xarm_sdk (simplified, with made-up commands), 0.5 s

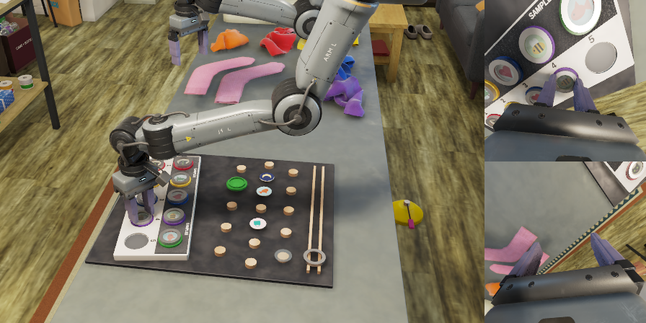R 490 -188 238, 0 0 -100, 57 82 0, 94. L 508 301 47, 0 0 -100, 60 80 0, 35. Base. Camera 120 1257 859, 13 -82 -56, -99 -15 -1
right.set_servo_cartesian([490.5, -188.1, 237.6, -180.0, 0.0, 145.0])
right.set_gripper_position(850)
left.set_servo_cartesian([507.7, 301.1, 46.5, -179.9, -0.1, 143.0])
left.set_gripper_position(317)
base.move(0.0, 0.0, 0.0)

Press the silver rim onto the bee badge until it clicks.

right.set_servo_cartesian([490.3, -188.2, 237.5, -180.0, 0.0, 145.0])
left.set_servo_cartesian([498.4, 300.0, 28.9, -179.9, -0.2, 143.0])
base.move(0.0, 0.1, 0.0)
